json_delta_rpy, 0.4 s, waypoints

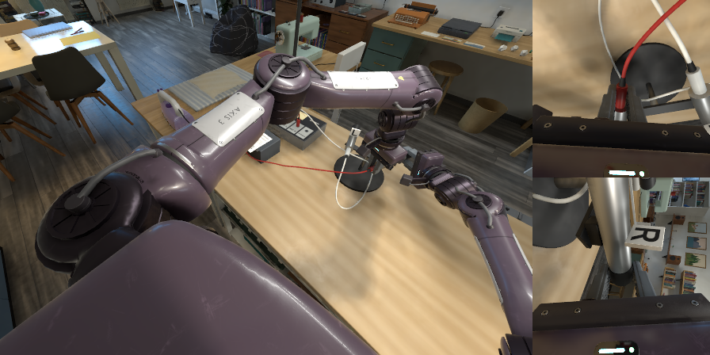R 785 20 130, 69 65 -32, 14 31 94, 31. L 655 77 131, 16 -7 -98, 40 92 0, 14. Base. Head 42 52. Camera 112 51 625, 45 41 -79, 67 -74 0

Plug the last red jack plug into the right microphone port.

{"right": {"position": {"x": -3.5, "y": 2.6, "z": -0.5}, "rotation": {"roll": 0.1, "pitch": 0.2, "yaw": 0.8}, "grip": 0.20}, "left": {"position": {"x": -1.9, "y": -0.3, "z": 0.6}, "rotation": {"roll": -0.5, "pitch": -1.0, "yaw": 0.0}, "grip": 0.00}, "base": {"forward": 0.4, "left": -0.1, "turn_left": 0.0}, "head": {"pan": -0.2, "tilt": 0.0}}
